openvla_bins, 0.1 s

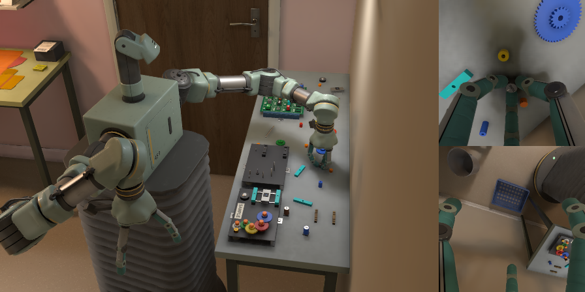R -177 215 1152, 4 81 59, 38 -56 74, 142, tips 0 -82 147, 71 41 147, -71 41 147. L 366 63 1841, 5 81 59, 67 -46 58, 13, tips 0 14 147, 13 -8 147, -13 -8 147. Base. Camera 1164, -4 -81 -59

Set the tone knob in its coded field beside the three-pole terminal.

128 128 128 128 128 128 255 128 128 128 128 128 128 128 128 128 129 128 128 128 128 128 0 128 128 128 128 128 128 129 128 128 128 128 128
